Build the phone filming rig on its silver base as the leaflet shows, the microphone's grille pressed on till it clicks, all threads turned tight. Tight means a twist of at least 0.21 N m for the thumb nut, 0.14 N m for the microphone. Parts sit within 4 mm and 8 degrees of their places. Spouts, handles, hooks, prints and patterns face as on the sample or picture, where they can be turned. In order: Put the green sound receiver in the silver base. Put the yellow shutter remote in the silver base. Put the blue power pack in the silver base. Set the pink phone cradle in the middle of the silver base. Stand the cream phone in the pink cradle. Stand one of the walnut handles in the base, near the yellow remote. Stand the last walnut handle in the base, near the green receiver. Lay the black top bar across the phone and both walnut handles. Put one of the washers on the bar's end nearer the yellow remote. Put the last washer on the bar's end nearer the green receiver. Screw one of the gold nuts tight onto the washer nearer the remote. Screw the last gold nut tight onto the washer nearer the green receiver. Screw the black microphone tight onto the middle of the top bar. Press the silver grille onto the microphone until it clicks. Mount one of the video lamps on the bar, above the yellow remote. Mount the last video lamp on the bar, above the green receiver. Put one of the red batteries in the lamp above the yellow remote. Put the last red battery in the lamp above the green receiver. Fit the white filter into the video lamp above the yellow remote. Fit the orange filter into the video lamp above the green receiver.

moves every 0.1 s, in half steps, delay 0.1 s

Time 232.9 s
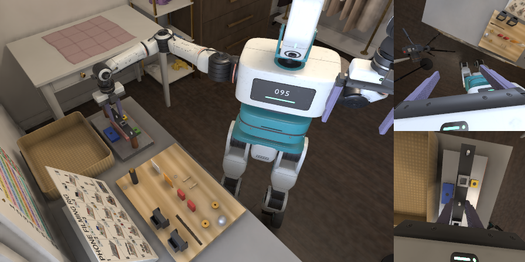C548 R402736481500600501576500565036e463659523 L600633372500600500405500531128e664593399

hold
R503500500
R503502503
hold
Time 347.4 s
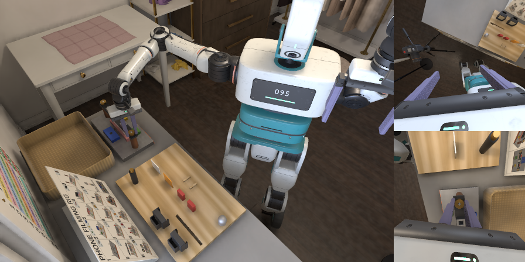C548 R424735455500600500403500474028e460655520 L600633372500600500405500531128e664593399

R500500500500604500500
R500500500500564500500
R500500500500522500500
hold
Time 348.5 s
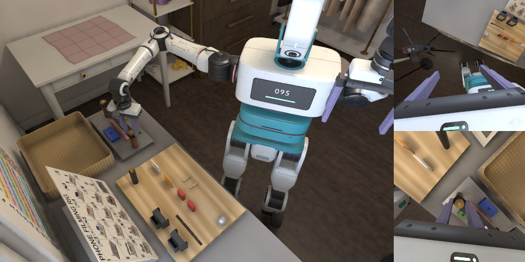C548 R424735455500600500403500523037e460655520 L600633372500600500405500531128e664593399

R501500499500492500500
R501500499500454500500e500504500
R500500500500412500500
R499500501500394500500
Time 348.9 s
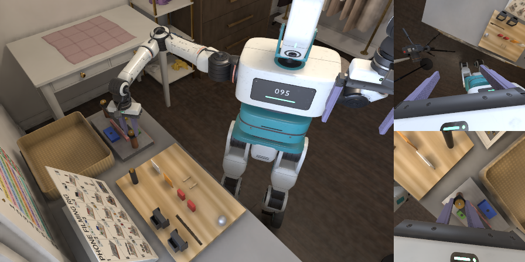C548 R424735455500600500400500499036e460655520 L600633372500600500405500531128e664593399

R500500500500390500500e499500499
R500500500500390500500
R500500500500390500500e500500500
R500500500500390500500
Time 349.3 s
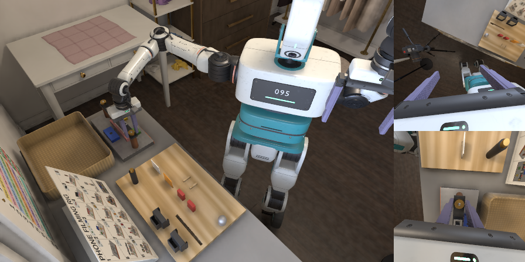C548 R424735455501600500433500426036e460655520 L600633372500600500405500531128e664593399

R500500500499390501500e500502500
R500500500499390501500
R500500500500390500500e500500500
R500500500500390500500
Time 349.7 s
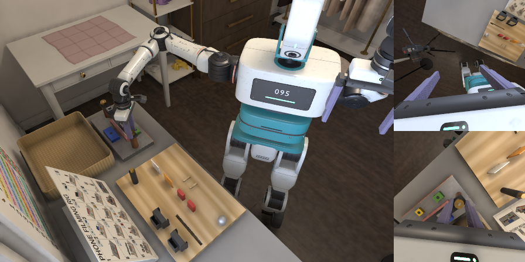C548 R424735455500600500510500401036e460654520 L600633372500600500405500531128e664593399

R500500500500390500500e500500500
R500500500500388500500
R500500500500388500500e499502499
R500500500500390500500
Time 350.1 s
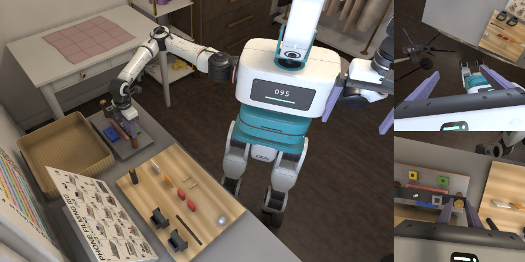C548 R424735455500600500581500442036e460654520 L600633372500600500405500531128e664593399

R500500500500390500500e500500500
R500500500500390500500
R500500500500390500500e500502500
R500500500500390500500
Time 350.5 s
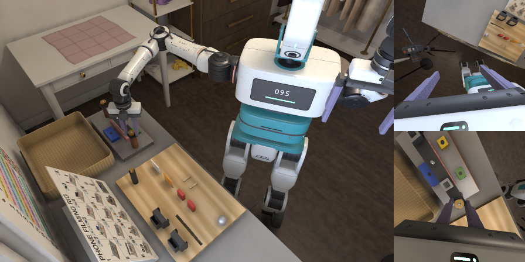C548 R424735455500600500598500521036e460654520 L600633372500600500405500531128e664593399

R500500500500390500500e500500500
R500500500500390500500
R500500500500390500500e499504499
R500500500501390499500
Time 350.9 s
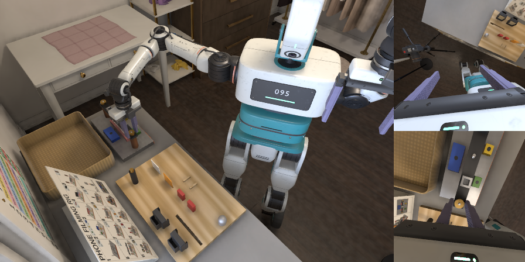C548 R424735455500600500550500587036e460654520 L600633372500600500405500531128e664593399

R500500500500390500500
R500500500500390500500e500500500
R500498500500398500500
R500500500500436500500
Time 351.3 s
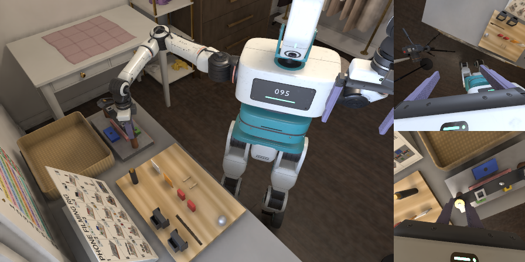C548 R424735455500600500470500595036e460654520 L600633372500600500405500531128e664593399

R500500500500478500500
hold
hold
R500500500500500500486
hold
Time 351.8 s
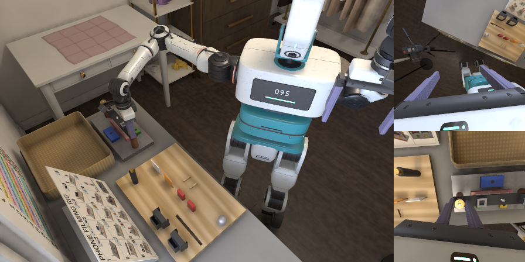C548 R424735455500600500452500588036e460654520 L600633372500600500405500531128e664593399

hold
hold
R500500500500508500500
R500500500500546500500e499506499
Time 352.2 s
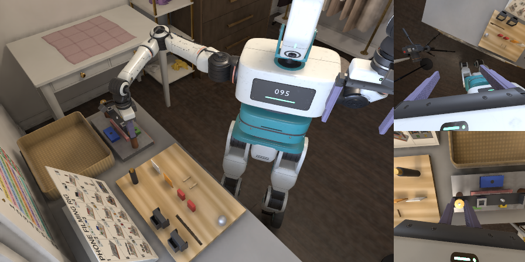C548 R424735455500600500453500588028e460654520 L600633372500600500405500531128e664593399

R500500500500586500492
R500502500500604500504
R500502500500608500500e499502499
R500502500500608500500
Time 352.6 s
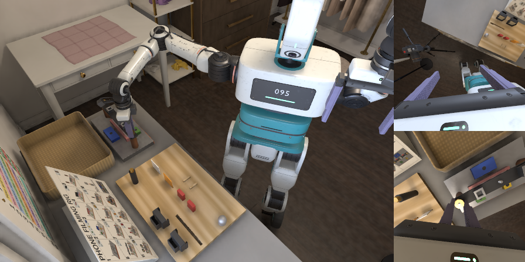C548 R424735455500600500515500599027e460654520 L600633372500600500405500531128e664593399

R500502500500608500500e499504499
R500502500500608500500
R500502500500610500500
R500502500500610500500e500500500
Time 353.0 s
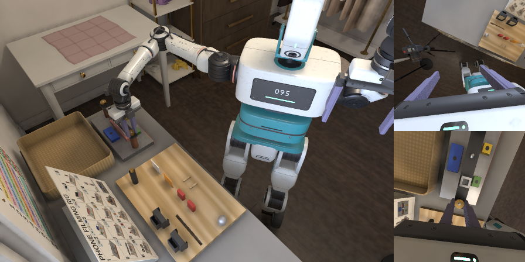C548 R424735455500600500582500557027e460654520 L600633372500600500405500531128e664593399

R500502500500608500500
R500502500500608500500e501506504
R500502500500608500500
R500502500500608500500
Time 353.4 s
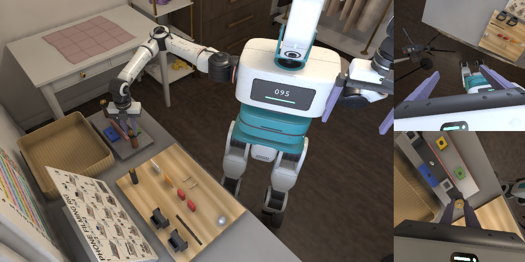C548 R424735455500600500598500478027e460655520 L600633372500600500405500531128e664593399

R500502500500610500500e500500500
R500502500500610500500
R500502500500608500500e500502500
R500502500500608500500
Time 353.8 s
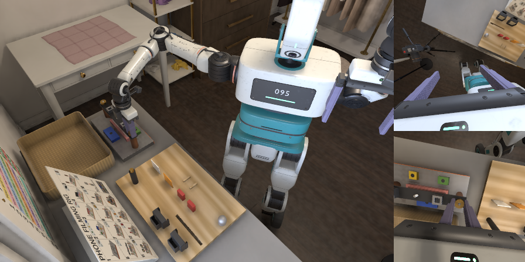C548 R424735455500600500550500413027e460654520 L600633372500600500405500531128e664593399

R500502500500606500500e500502500
R500502500500590500500
R500502500500572500500
R500502500500562500500e500506503
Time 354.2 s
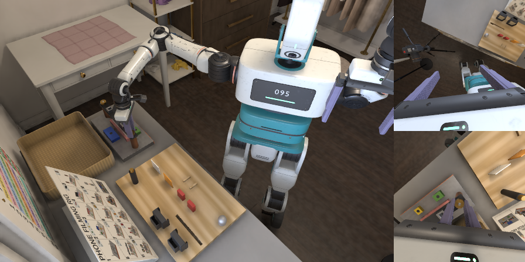C548 R424735455500600500480500402027e460654520 L600633372500600500405500531128e664593399

R501502499500562500500
R501502499500562500500
R500502500500562500500
R500502500500562500500
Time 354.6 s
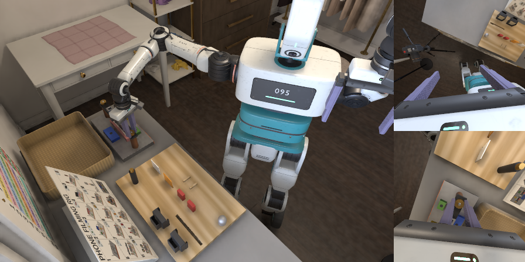C548 R424735455500600500438500421027e460655520 L600633372500600500405500531128e664593399

R500500500500564500500e500504500
R500500500500566500500
R500500500500566500490
R500500500500566500490
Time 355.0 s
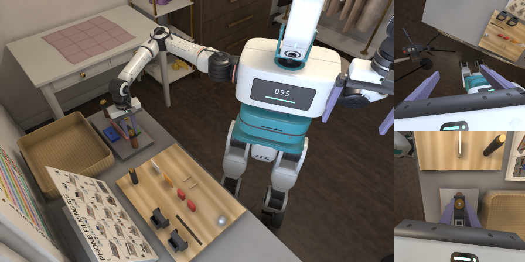C548 R424735455500600500410500457030e460655520 L600633372500600500405500531128e664593399

R500500500500566500490e499504499
R500500500500564500500
R501500501500558500500
R500500500500536500500
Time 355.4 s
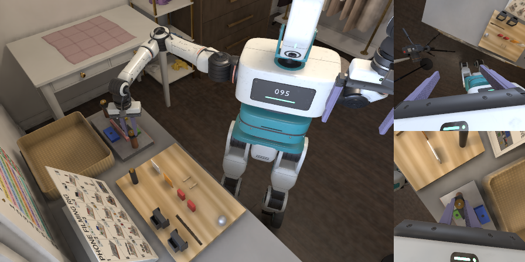C548 R424735455500600500400500499027e460655520 L600633372500600500405500531128e664593399

hold
hold
R500500500500502500504
hold
hold
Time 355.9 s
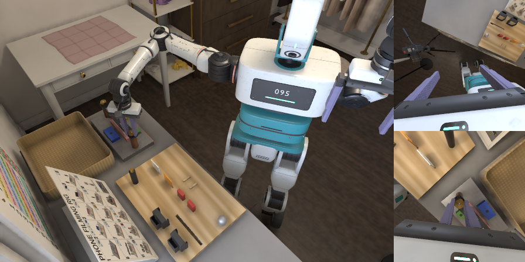C548 R424735455500600500401500514027e460655520 L600633372500600500405500531128e664593399

R500500500500502500512
hold
hold
hold
R500492500
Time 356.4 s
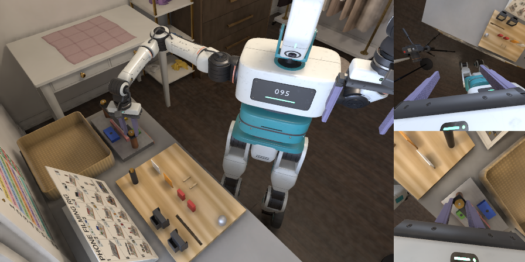C548 R424735455500600500401500514039e460655520 L600633372500600500405500531128e664593399

R500476500
R501458496500496500500e501504501
R503444492500490500500e500508500
R504444482500480500500
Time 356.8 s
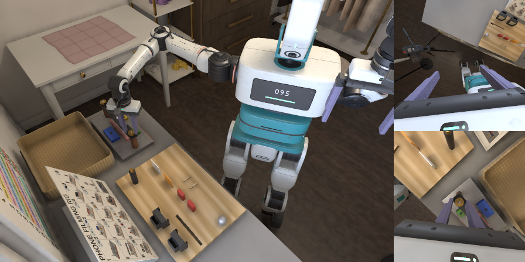C548 R424729455500600500401500512039e461655521 L600633372500600500405500531128e664593399

R505458473501470499500
R503476466501464499500
R505488465500462500500
R505494468500462500500
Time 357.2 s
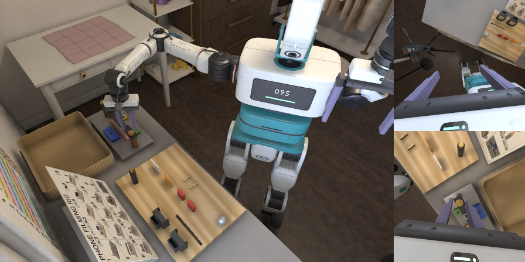C548 R425721449500600500401500489039e457655516 L600633372500600500405500531128e664593399

R505496468500462500500
R506498466500462500500
R506498466500464500500
R505498468500464500500
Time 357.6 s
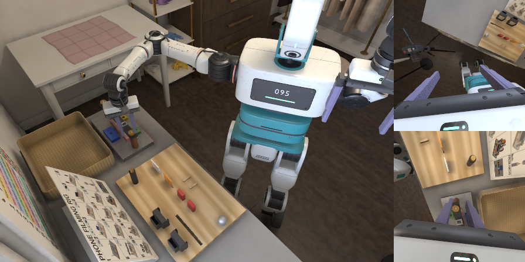C548 R426720441500600500408500461039e454655510 L600633372500600500405500531128e664593399

R505500468500462500500
R503500466500462500500
R505498465499464501500
R506498466497464500500
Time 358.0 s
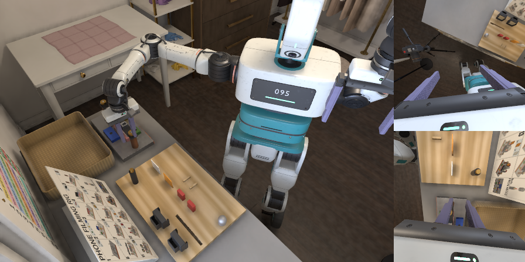C548 R427720434500600501423500436039e451655504 L600633372500600500405500531128e664593399

R505498468499464499500
R505498468500464500500
R505498468500462500500
R505498468500462500500
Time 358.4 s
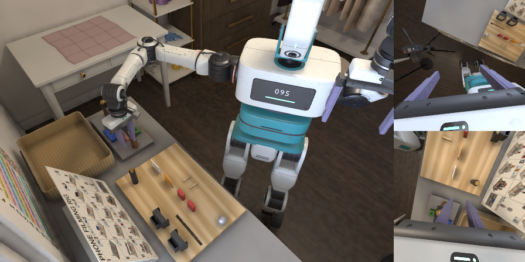C548 R429719427500600500444500417039e448655498 L600633372500600500405500531128e664593399

R505500468500464500500
R505500468500464500500
R505498468500462500500
R506498466499462501500
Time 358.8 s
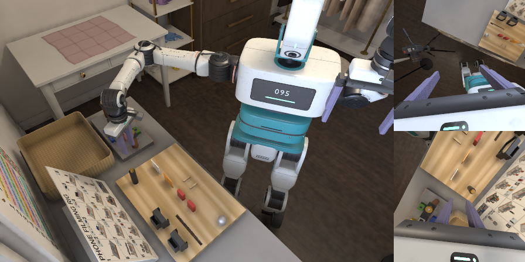C548 R430719420501600500470500405039e446656492 L600633372500600500405500531128e664593399

R505500465499464501500
R503506466500464500500
R505512468500464500500
R505522470500466500500
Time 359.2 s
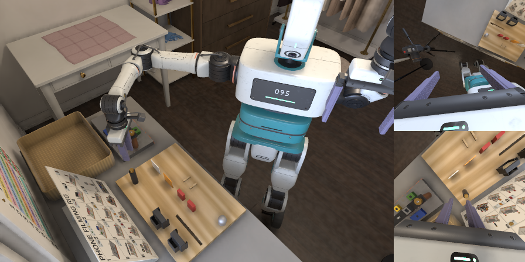C548 R431720412500600500498500400039e444657485 L600633372500600500405500531128e664593399

R503534475500470500500
R502540482500480500500
R502538490499490501500
R503528497
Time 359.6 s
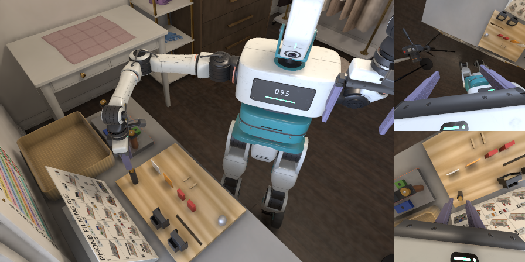C548 R432727407500600501517501401039e444658481 L600633372500600500405500531128e664593399

R500512500
hold
hold
hold
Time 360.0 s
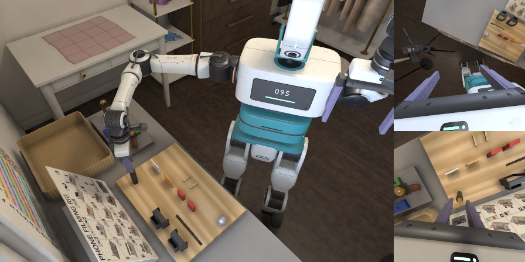C548 R432730407500600500518500402039e444659481 L600633372500600500405500531128e664593399

hold
R500512500
R499526499e499496496
R499532499 Le501502496
R500528500
